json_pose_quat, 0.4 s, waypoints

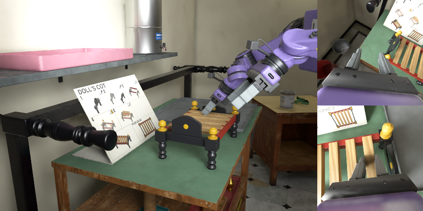R 525 -160 882, 51 -31 -80, -50 -87 1, 29. L 542 259 1027, 70 -10 -71, -14 -99 0, 50. Base. Camera 793 993 1204, -5 -97 -25, -100 5 -1
{"right": {"position": [0.525, -0.160, 0.882], "rotation": [0.086, 0.917, -0.242, 0.303], "gripper": 0.029}, "left": {"position": [0.542, 0.259, 1.027], "rotation": [0.027, 0.922, -0.063, 0.380], "gripper": 0.050}, "base": [0.000, 0.000, 0.000]}

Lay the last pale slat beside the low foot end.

{"right": {"position": [0.525, -0.161, 0.880], "rotation": [0.086, 0.917, -0.243, 0.304], "gripper": 0.040}}
